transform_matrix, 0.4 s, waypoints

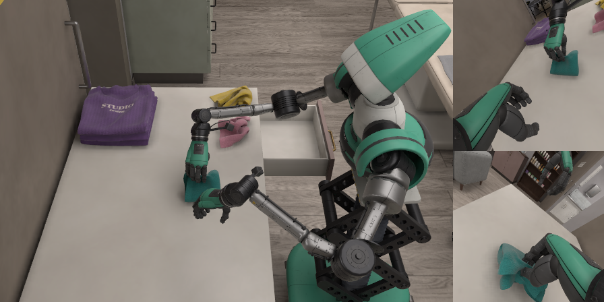R 586 -28 870, 1 8 -100, 7 99 8, 6, tips 14 30 125, 21 51 126, 3 51 127, -13 50 122, -28 49 109. L 536 231 975, 2 -2 -100, -83 56 -3, 44, tips 15 -18 124, 21 -76 125, 4 -76 125, -12 -77 122, -28 -78 109. Base. Camera 498 1239 2139, 0 -74 -67, -100 -1 1
right matrix: -0.998 0.070 0.010 0.586 0.070 0.994 0.079 -0.028 -0.004 0.080 -0.997 0.870; gripper: 0.006; thumb: 0.014 0.030 0.125; index: 0.021 0.051 0.126; middle: 0.003 0.051 0.127; ring: -0.013 0.050 0.122; little: -0.028 0.049 0.109
left matrix: -0.556 -0.831 0.024 0.536 -0.831 0.556 -0.022 0.231 0.005 -0.032 -0.999 0.975; gripper: 0.044; thumb: 0.015 -0.018 0.124; index: 0.021 -0.076 0.125; middle: 0.004 -0.076 0.125; ring: -0.012 -0.077 0.122; little: -0.028 -0.078 0.109
base: 0.000 0.000 0.000

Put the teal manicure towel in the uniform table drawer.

right matrix: -0.998 0.070 0.008 0.578 0.070 0.994 0.079 -0.038 -0.003 0.079 -0.997 0.911; gripper: 0.000; thumb: 0.021 0.075 0.102; index: 0.018 0.025 0.112; middle: 0.005 0.036 0.119; ring: -0.012 0.047 0.121; little: -0.028 0.050 0.109
left matrix: -0.557 -0.830 0.021 0.536 -0.831 0.556 -0.021 0.231 0.006 -0.030 -1.000 0.974; thumb: 0.015 -0.017 0.124
